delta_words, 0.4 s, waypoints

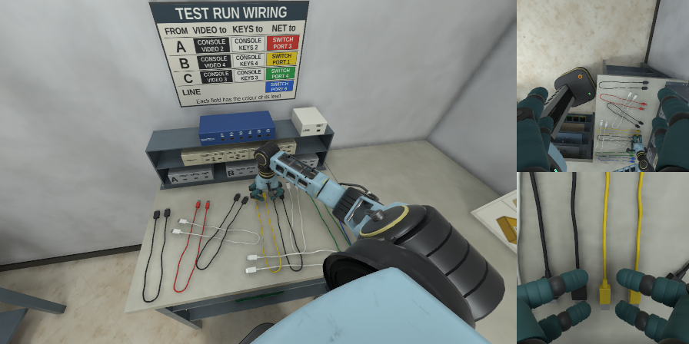R 33 620 469, 1 100 -5, -99 1 -16, 24, tips 19 -20 109, 19 20 109, -19 20 109, -19 -20 109. L -494 74 99, 0 100 0, -22 0 97, 112, tips 19 66 131, 19 -66 131, -19 -66 131, -19 66 131. Base. Head -38 45. Camera 648, 0 71 71, 100 0 0

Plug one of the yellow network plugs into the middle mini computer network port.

R left 1 down 2 away 2 tipaway 1 open 1t500500501i500500500m500500500r500500500 L right 0 tipaway 0 B500500500
